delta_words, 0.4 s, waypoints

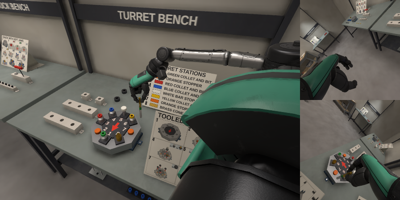R -44 391 497, 1 100 0, -100 1 3, 0, tips 15 36 124, 16 56 125, 6 45 63, -10 43 56, -22 42 51. L -607 232 -119, 0 100 -1, 79 -1 -62, 43, tips 15 -17 125, 24 -76 125, 6 -76 125, -10 -41 66, -22 -39 59. Base. Head -51 38. Camera 680, 0 62 79, 100 0 0

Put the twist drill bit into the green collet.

R left 103 up 7 near 23 cw 4t501513496i502488495m500500500r500500500l500500500 L right 0t500500500m500500500r500500500l501500500 B500500500
